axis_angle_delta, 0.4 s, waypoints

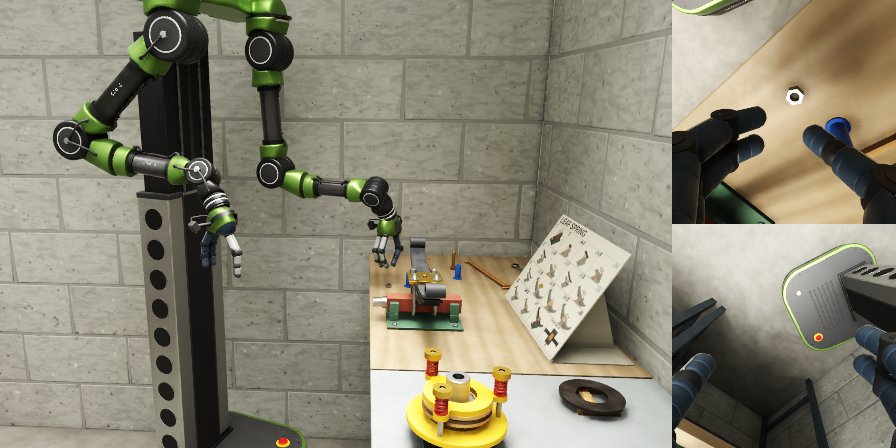R 194 -234 1017, -1 1 -100, -94 35 1, 103, tips 0 -61 145, 12 59 147, -12 59 147. L 479 256 925, 5 -14 -99, 42 90 -11, 27, tips 0 23 145, 12 -21 146, -12 -22 146. Base. Camera 970 -1323 1435, -38 90 -23, 92 39 1

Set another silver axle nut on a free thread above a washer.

right position: 0.0 0.0 0.0; gripper: 10.3; thumb: 0.0 0.0 0.0; index: 0.0 0.0 -0.1; middle: 0.0 0.0 -0.1
left position: 0.4 0.5 -0.4; rotation: 0.58 0.30 -0.76 11.2; gripper: 2.7; thumb: 0.0 0.0 0.0; index: 0.0 0.0 0.0; middle: 0.0 0.0 0.0
base: 0.0 0.0 0.0
